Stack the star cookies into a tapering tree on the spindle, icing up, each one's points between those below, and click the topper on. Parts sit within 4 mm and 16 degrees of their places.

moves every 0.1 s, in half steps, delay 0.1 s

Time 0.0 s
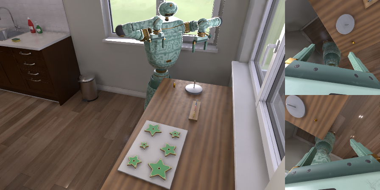C534 R524647635499600500410500457110e453606633 L615657640500600501409501458110e662610694

hold
B500498501
B498492502
R499500502 B497485504
L494498500 B495477506
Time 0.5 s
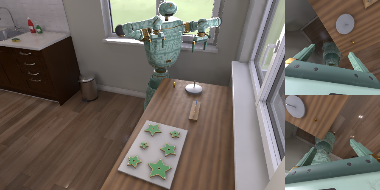C534 R523647634499600500410499457110e453606632 L614657640500600501410500457110e661610694

B494469508
B493463510
B492458511
B491454512
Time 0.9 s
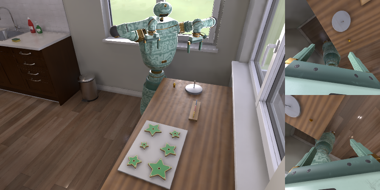C534 R512647630499600500411499455110e443605627 L603657638500600501411500455110e650610693

B490451513
B490449514
B490449514
B490449513
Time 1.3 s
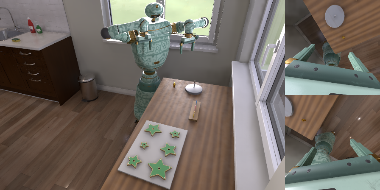C534 R496647624499600500413499451110e427606619 L586657635500600501412501452110e632610692

B490451513
B491454512
B492460511
B493466509
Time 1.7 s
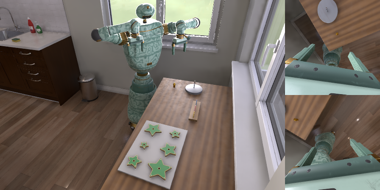C534 R480647617500600500415500448110e411606609 L569657632500600501414501449110e613610691

B494472507
R502498501 L503500503 B496479505
B498486504
hold
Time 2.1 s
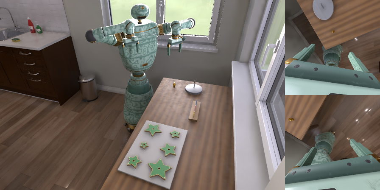C534 R471647613500600500416500446110e402606603 L561657630500600501415501447110e602610689

B500498501
B502498500
B503496501
B505494501
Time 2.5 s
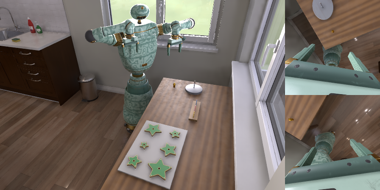C534 R471647613499600500416499446110e401606602 L561657629500600501415500447110e600610688

B506491502
B508489502
B509488503
B511486503
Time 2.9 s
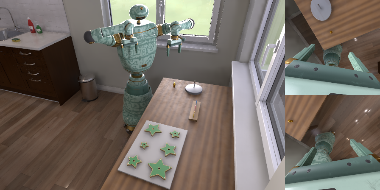C534 R470647608499600500416499446110e400606597 L559657625500600501416501446110e599610685

B512484504
B514482504
B515481504
B516479505
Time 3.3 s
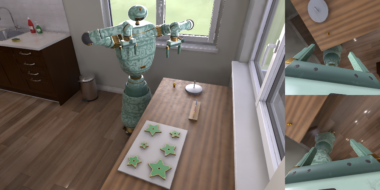C534 R468647599499600500417499445110e398606589 L557657618500600501416501445110e596610679

B517477505
B518476505
B519474506
B521473506
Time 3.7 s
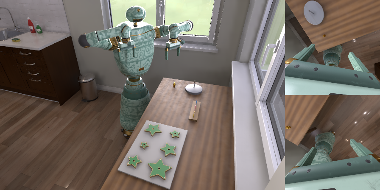C534 R465647588499600500417500444110e396606577 L554657608500600501417501444110e593610669

B522472506
B523470507
B524469508
B524468507
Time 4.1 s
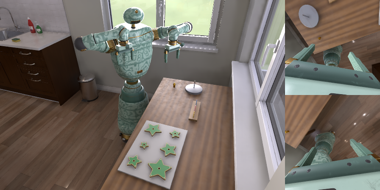C534 R463647573499600500419499442110e394606561 L551657595500600501418500442110e588610658

B525467507
B526465508
B527465508
B527464508
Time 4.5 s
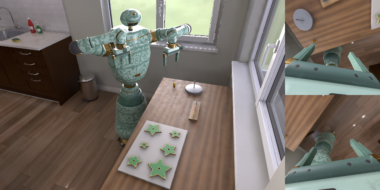C534 R460647557499600500420499440110e391606543 L548657580500600501420501440110e584610644

B528464508
B528463508
B529463508
B529462509
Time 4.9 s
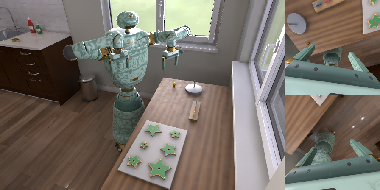C534 R457647538499600500421499438110e388606523 L544657563500600501421501439110e579610628

B529462509
B529461509
B529461508
B530461508
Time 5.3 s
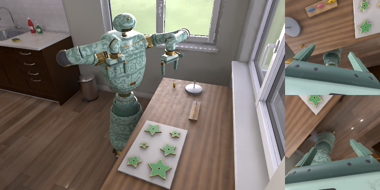C534 R454647519499600500423499436110e386606502 L541657546500600501423501437110e574610612

B530462508
B529462509
B529462509
B529463509
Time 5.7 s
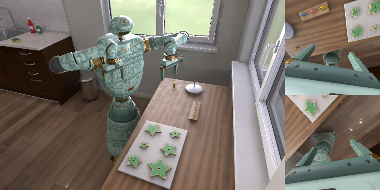C534 R453647499499600500425500434110e385606481 L539657529500600501424501435110e570610595

B529463508
B528463508
B527464508
B527465508
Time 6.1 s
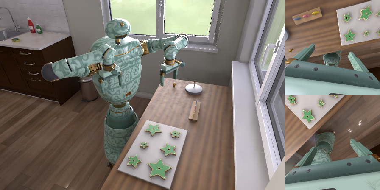C534 R451647480499600500426500433110e384606460 L536657512500600501426501433110e566610579

B526466508
B525467508
B524468507
B524469507
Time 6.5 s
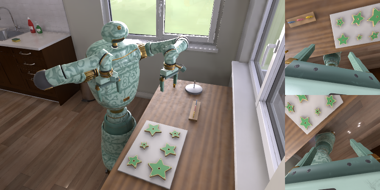C534 R450647463499600500428500431110e384606441 L535657496500600501427501431110e563610564

B523470507
B522471506
B520473506
B519474506
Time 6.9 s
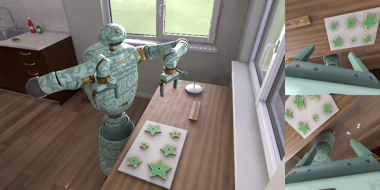C534 R450647447499600500429500429110e384606424 L534657483500600501429501430110e560610551

B518476505
B518477505
B517479505
B515480505
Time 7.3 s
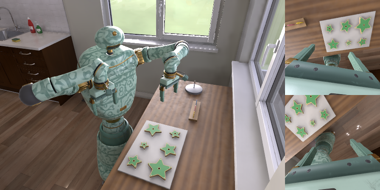C534 R450647435500600500430500428110e384606410 L533657472500600501430501429110e558610540

B513482504
B512484503
B511486503
B509488503
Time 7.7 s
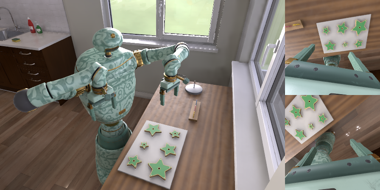C534 R450647426500600500431500428110e384606400 L532657464500600501431501428110e557610532

B508489502
B507491502
B505493502
B503495501
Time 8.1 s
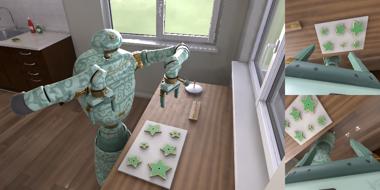C534 R450647421500600500432500427110e384606394 L532657459500600501431501427110e556610527

hold
hold
hold
hold
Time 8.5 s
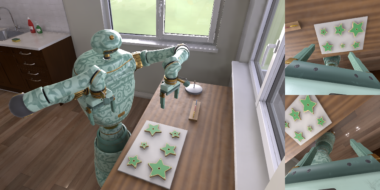C534 R449647420500600500432500427110e384606392 L532657458500600501431501427110e556610526

hold
hold
R500506500e499502502 L500508500e497490503
R501522498e500514500 L500524500e495484503
R501538498e501526498 L501538498e495490503
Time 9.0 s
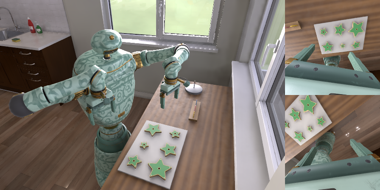C534 R450648420499600500432500427110e384606393 L532658458500600501431501427110e556610526

R501546498e498528499 L501544498e497502500
R500542500500500500500e496522502 L500540500e499506502
R497528503e495516506 L497528503e497504500
R496510505e495506506 L496510505e495494503
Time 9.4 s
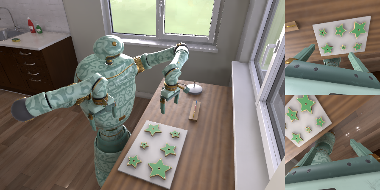C534 R450657420499600500432499427110e384611392 L533667458500600501431501427110e555609526

hold
hold
L499500502
hold
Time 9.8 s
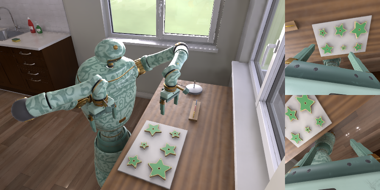C534 R450658420499600500432499427110e383612393 L532668459500600501431501427110e555608527

L500502497
R495506493500504500500 L495506491500502500500
R491514482500508500500 L490516481500506500493
R485528462500516500500 L482532462500510500500
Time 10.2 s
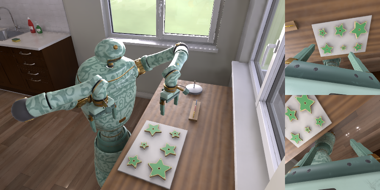C534 R449658420499600500431499428110e383612393 L532668458500600501431500428110e554609526

R477540444500524500500 L477548444500514500492
R465552426500532500500 L471562429498518499500
R456558419498536499500 L466574422498520499494
R447560419497536500500 L465580424498520499500
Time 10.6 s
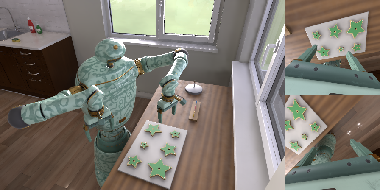C534 R445666409499600501420500440110e375621392 L528678447500600501424501435096e552615514

R442558423499536502500 L468584426497520500497
R443552431499532502500 L471588429497518500500
R448544444499528502500 L473590433498518499500
R463530464499520502500 L473592438498516499500
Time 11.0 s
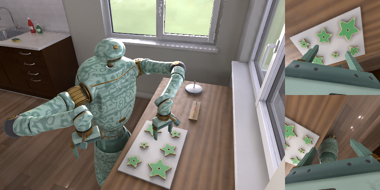C534 R434678393500600501408500462110e363636395 L521695431500600501416500446087e546629498

R477518478497512500500 L475594443497516500500
R489508491 L478590448497514500500
L483580455497512500500
R499498502500500500500 L487556468498508499500
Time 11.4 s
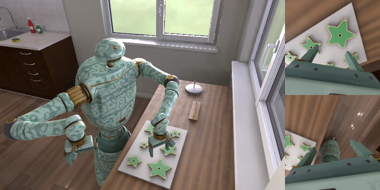C534 R429683387499600500404499471110e359642398 L516715419500600501410500456087e536644486

L493534481
L496516492
hold
hold
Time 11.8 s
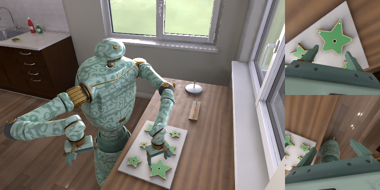C534 R428683387499600500404499471110e358642398 L514723414500600501409500459087e530651482

L502498501
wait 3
L500498503
hold
hold
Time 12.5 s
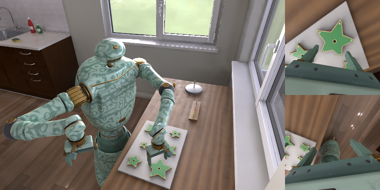C534 R428683387499600500404499471110e358642398 L514723414500600500409500459087e530651482

L500498500
hold
L498502499
L498510496
L498518496
L500524494
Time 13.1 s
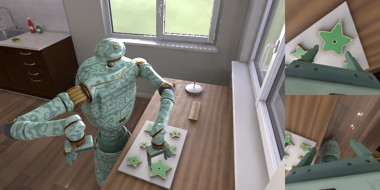C534 R429683387499600500404499471110e358642398 L514724414500600500409500459087e530652482

L500526494
L500524497
L499522502
L499516502
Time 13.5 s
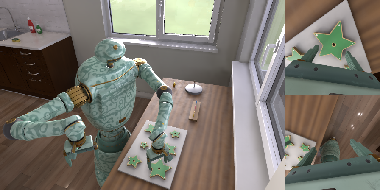C534 R428683387499600500404499471110e358642398 L514729413500600501409500459087e527656481

L500512500
L500508500
L500504500
hold
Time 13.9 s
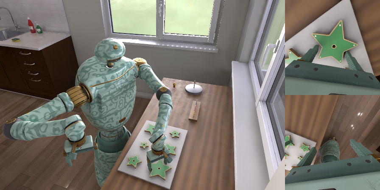C534 R428683387499600500404499471110e358642398 L514732413500600501409500459087e526658481

hold
hold
L499500502500500500497
hold
L499500502500500500497
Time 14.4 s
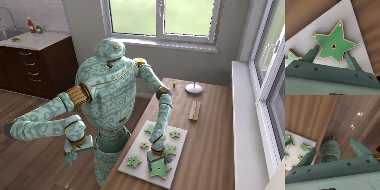C534 R429683387499600500404499471110e358642398 L514733413500600500409500459084e526658481

L500498500
L500498500498500499497
hold
L500498500500500500497
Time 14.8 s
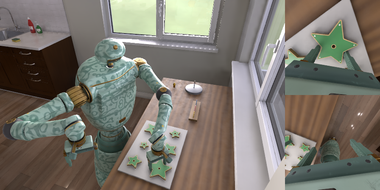C534 R429683387499600500404499471110e358642398 L514733413501600500409501459078e526658481

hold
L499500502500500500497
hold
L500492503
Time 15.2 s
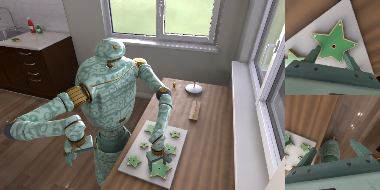C534 R428683387499600500404499471110e358642398 L514733413501600500409501459075e526658481

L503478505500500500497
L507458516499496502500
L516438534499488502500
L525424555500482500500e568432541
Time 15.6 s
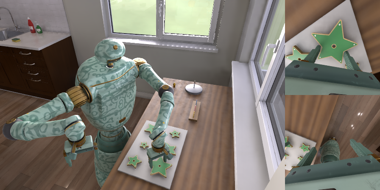C534 R428683387499600500404500471110e358642398 L515727415500600499410500457076e530655482

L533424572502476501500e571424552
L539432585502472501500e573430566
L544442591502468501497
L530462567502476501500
